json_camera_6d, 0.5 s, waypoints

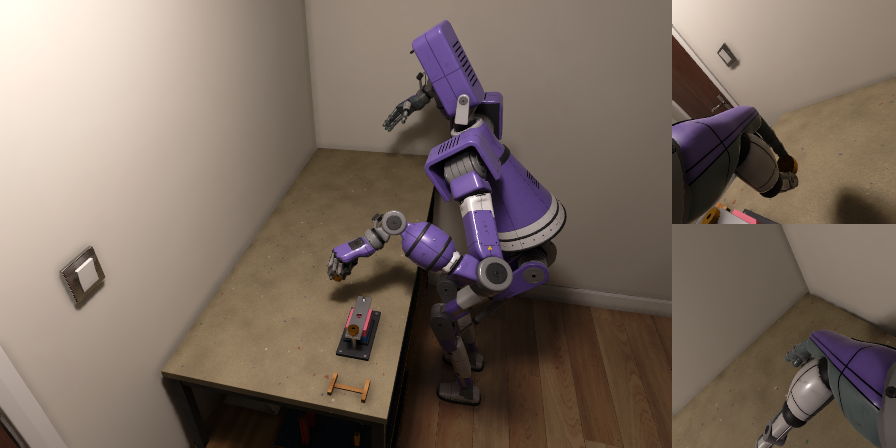R 233 -402 1851, -52 81 -26, -50 -4 87, 96, tips 15 -12 123, 21 106 124, 4 106 125, -13 107 122. L 5 147 1324, -29 84 46, 89 6 45, 11, tips 15 -28 124, 15 -64 126, 7 -45 63, -10 -42 56. Base. Camera 975, -5 -83 -56
{"right": {"position": [0.233, -0.402, 1.851], "rotation": [-0.695, -0.578, -0.428, -0.497, -0.044, 0.867], "gripper": 0.096, "thumb": [0.015, -0.012, 0.123], "index": [0.021, 0.106, 0.124], "middle": [0.004, 0.106, 0.125], "ring": [-0.013, 0.107, 0.122]}, "left": {"position": [0.005, 0.147, 1.324], "rotation": [-0.348, -0.543, 0.765, 0.892, 0.058, 0.447], "gripper": 0.011, "thumb": [0.015, -0.028, 0.124], "index": [0.015, -0.064, 0.126], "middle": [0.007, -0.045, 0.063], "ring": [-0.010, -0.042, 0.056]}, "base": [0.000, 0.000, 0.000]}

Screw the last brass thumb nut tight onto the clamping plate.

{"right": {"position": [0.233, -0.402, 1.851], "rotation": [-0.695, -0.577, -0.428, -0.496, -0.045, 0.867], "gripper": 0.096, "thumb": [0.015, -0.012, 0.123], "index": [0.021, 0.106, 0.124], "middle": [0.004, 0.106, 0.125], "ring": [-0.013, 0.107, 0.122]}, "left": {"position": [0.074, 0.185, 1.284], "rotation": [-0.409, -0.490, 0.770, 0.911, -0.261, 0.318], "gripper": 0.000, "thumb": [0.019, -0.062, 0.110], "index": [0.021, -0.031, 0.110], "middle": [0.007, -0.045, 0.063], "ring": [-0.010, -0.042, 0.056]}, "base": [0.000, 0.000, 0.000]}
